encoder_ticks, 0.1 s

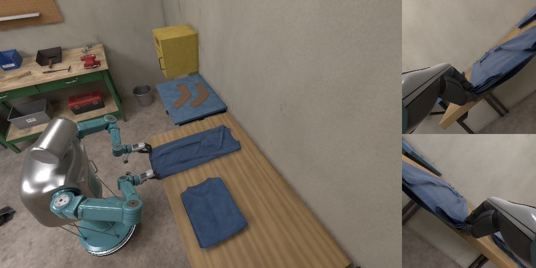R joints 99 32 -123 130 -5 -96 117, 529 -116 813, 57 0 -82, 82 0 57, 0, tips 16 39 125, 22 52 126, 4 44 124. L joints 71 40 -92 130 -17 -90 91, 531 119 814, 57 0 -82, -82 0 -57, 0, tips 15 -36 125, 21 -50 126, 4 -50 126. Torso joints 180. Base. Camera 554 -802 1924, 26 61 -75, 91 -41 -2
3176,2411,653,3529,1991,951,3378,0,16,39,125,22,52,126,4,44,124,2854,2505,1000,3530,1859,1021,3087,0,15,-36,125,21,-50,126,4,-50,126,180,0,0,2048

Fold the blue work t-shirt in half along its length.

3188,2418,671,3547,2023,947,3365,0,21,81,102,17,23,110,6,34,118,2864,2508,1017,3548,1891,1010,3072,0,21,-79,102,18,-23,110,5,-36,117,180,0,0,2048
